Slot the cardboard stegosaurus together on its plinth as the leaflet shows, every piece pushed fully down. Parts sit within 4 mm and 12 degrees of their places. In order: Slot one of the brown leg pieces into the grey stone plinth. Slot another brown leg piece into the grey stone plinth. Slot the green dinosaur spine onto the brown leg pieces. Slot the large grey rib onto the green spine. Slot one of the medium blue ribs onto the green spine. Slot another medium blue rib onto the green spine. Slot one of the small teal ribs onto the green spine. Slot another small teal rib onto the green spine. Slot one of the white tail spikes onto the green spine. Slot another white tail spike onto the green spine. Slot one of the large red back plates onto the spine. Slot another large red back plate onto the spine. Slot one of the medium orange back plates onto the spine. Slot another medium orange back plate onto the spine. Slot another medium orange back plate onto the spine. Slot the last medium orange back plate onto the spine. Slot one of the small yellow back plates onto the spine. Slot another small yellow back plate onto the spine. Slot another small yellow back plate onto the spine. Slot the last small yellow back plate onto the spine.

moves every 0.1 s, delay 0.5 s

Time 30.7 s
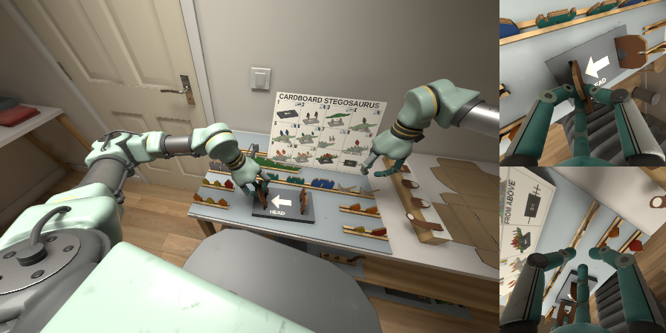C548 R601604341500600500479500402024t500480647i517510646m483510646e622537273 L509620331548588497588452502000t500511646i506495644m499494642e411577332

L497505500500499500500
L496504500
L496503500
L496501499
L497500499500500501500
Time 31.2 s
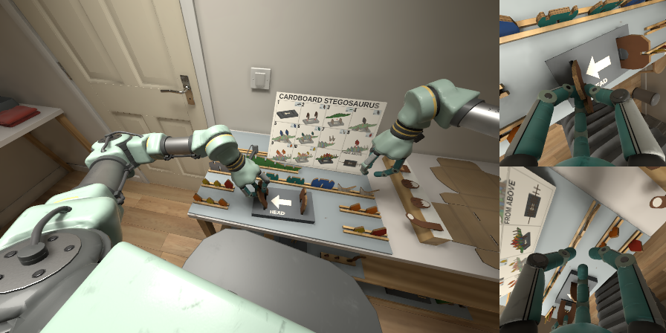C548 R601605341500600500479500402024t500480647i517510646m483510646e622537273 L509621331548588497588452503000t500511646i506495644m499494642e411577331

L502497498501500507500
L508495498502500515500
L514494497504500522500
L516495497504500525500
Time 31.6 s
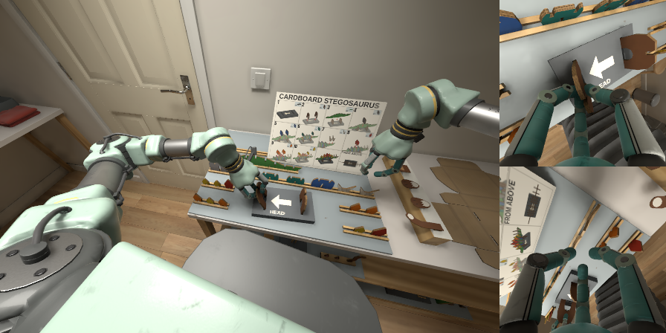C548 R601605341500600500479500402024t500480647i517510646m483510646e622537273 L507623332548588498588452504000t500510646i506495644m499494642e410578331

L517499497504500526500
L516502497503500524500
L512505497503500517500
L506506497
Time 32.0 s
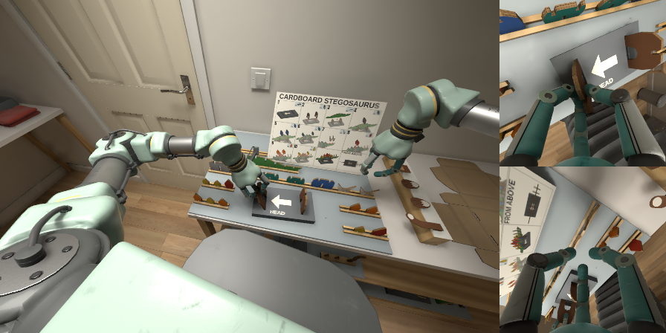C548 R601604341500600500479500402024t500480647i517510646m483510646e622537273 L508623331540592499592460503000t500510646i506495644m499494642e413577333

hold
L499502499500500500500i483512487
hold
hold
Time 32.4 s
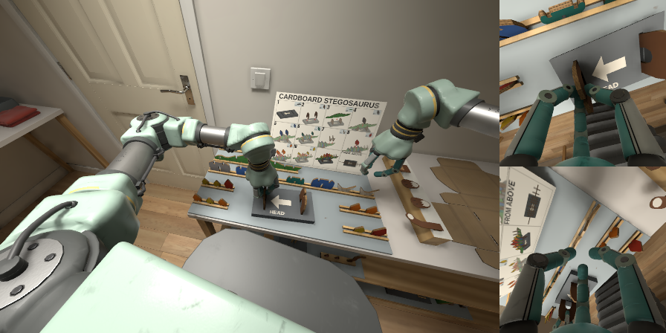C548 R601605341500600500479500402024t500480647i517510646m483510646e621537273 L513623331512599502599488502000t500510646i506495644m499494642e434568342

hold
Lt500490495i491506494m507507495
L499499499t500501500i500501500m501500500
Lt500502500i501499500m499499500
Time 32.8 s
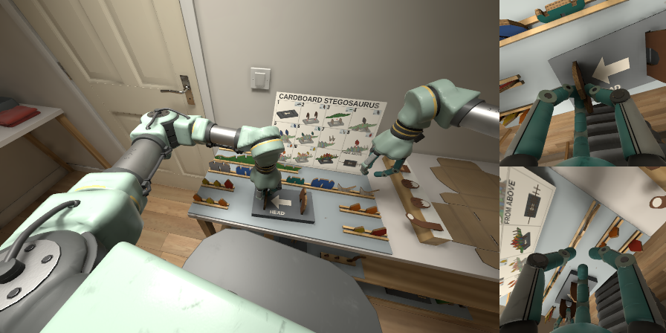C548 R601604341500600500479500402024t500480647i517510646m483510646e622537273 L514624331507600504600493502000t500511646i506495644m499494642e441566343

Lt500503500i502499500m497499500
Lt500503500i502498500m497499500
Lt500506500i505497500m492497501
Lt500506500i506497501m490498502
L500497499i506497502m490498503
L499489499i505498502m493499503
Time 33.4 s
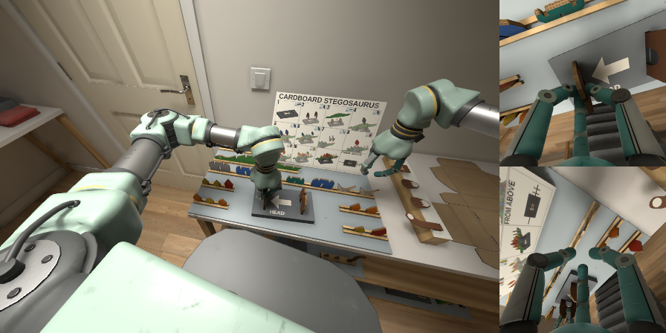C548 R601605341500600500479500402024t500480647i517510646m483510646e622537273 L514624331507600503600493502004t500513647i508494645m498493643e441566343

L499480501m495500502
L498472508500498500500
L497470516500495500500m498500500
L496473526499488500500
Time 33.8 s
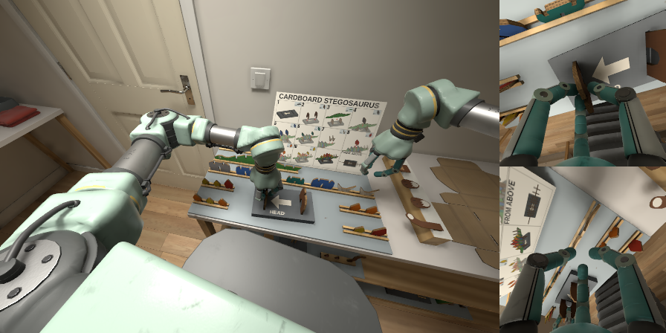C548 R601605341500600500479500402024t500480647i517510646m483510646e621537273 L513625330507600503600493502015t500518647i512492645m491491644e441566343

L495479532499482501500
L495485533499477501500
L495488532499476501500
L495489530499476500500
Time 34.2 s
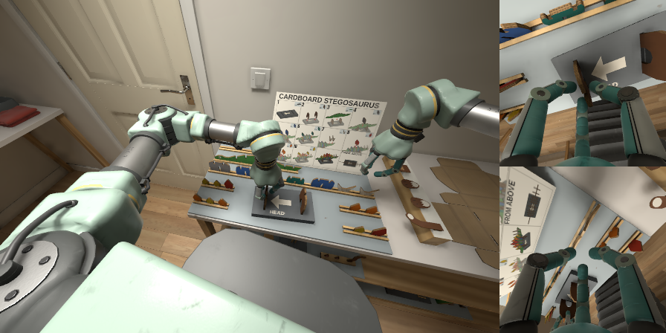C548 R601605341500600500479500402024t500480647i517510646m483510646e622537273 L513620331507600503600493502023t500520647i517490647m484490647e441563344

L496490529499476500500
L496492529499475501500
L496493529499475501500
L496494530499475501500e507501501
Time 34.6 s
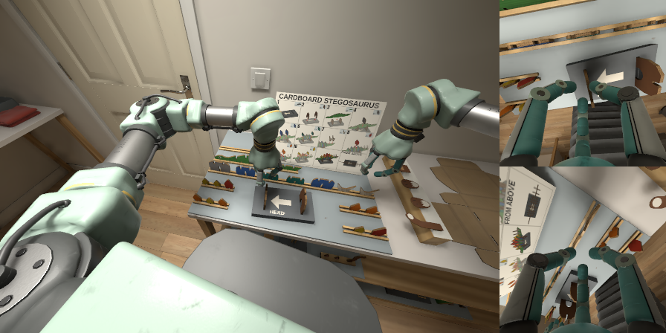C548 R601604341500600500479500402024t500480647i517510646m483510646e622537273 L512612341506600503598494520024t500520647i517490647m483490646e439558344

L495495530499476501500
L495497529499476501500
L495499529499476501500
L496501529500475501500
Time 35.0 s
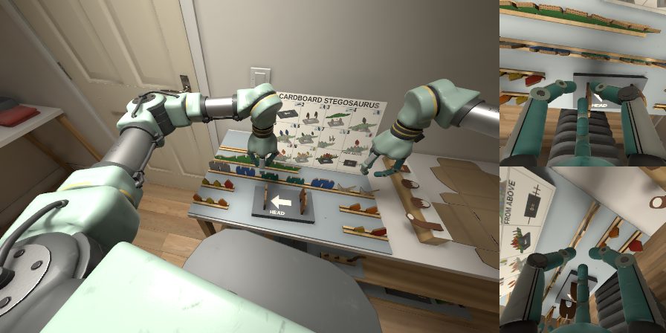C548 R601605341500600500479500402024t500480647i517510646m483510646e622537273 L511609351504600503588495547024t500520647i517490647m483490646e438556344

L496505529500475501500
L496510527499475501500
L496516525499476500500
L497526520499476500500
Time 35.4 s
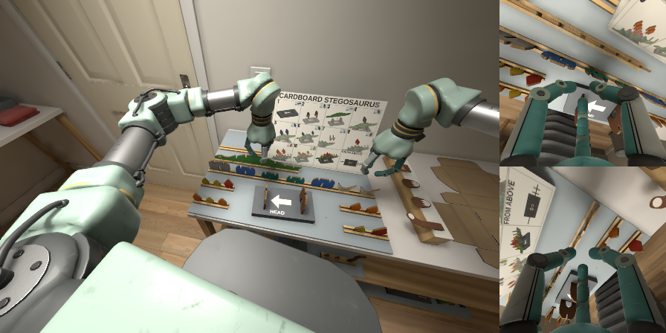C548 R601604341500600500479500402024t500480647i517510646m483510646e621537273 L509607362502600502571497570024t500520647i517490647m483490646e440555344

L497537515500478501500
L498544508500484501500
L499547503500491500500
L499539500
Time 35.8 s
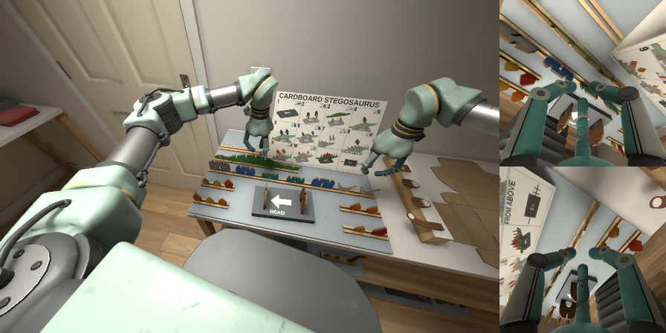C548 R601604341500600500479500402024t500480647i517510646m483510646e622537273 L508609372500600501548499588024t500520647i517490647m483490646e443556344

L500529499
L499515499
hold
hold
